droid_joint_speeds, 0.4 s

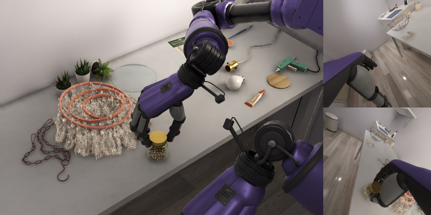R joints 22 64 -20 134 35 -94 68, 618 -521 841, 0 0 -100, 91 -43 0, 50, tips 27 44 217, 37 122 219, 7 120 220, -22 115 213, -48 119 191. L joints 79 4 -69 87 36 -97 69, 823 -93 946, 0 0 -100, -100 0 0, 168, tips 26 18 216, 37 -182 218, 7 -183 219, -22 -184 213, -49 -181 180. Torso joints 399. Camera 1301 288 1935, -48 -57 -67, -78 62 4

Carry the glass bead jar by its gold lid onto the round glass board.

[0.10, 0.01, 0.05, 0.03, 0.11, -0.10, -0.03, 0.79, 0.000, 0.000, 0.000, 0.000, 0.000, 0.000, 0.000, 0.000, 0.000, 0.000, 0.000, 0.000, 0.000, 0.000, 0.000, 0.00, 0.00, 0.00, 0.00, 0.00, 0.00, 0.00, 0.00, 0.000, 0.000, 0.000, 0.000, 0.000, 0.000, 0.000, 0.000, 0.000, 0.000, 0.000, 0.000, 0.000, 0.000, 0.000, 0.000]
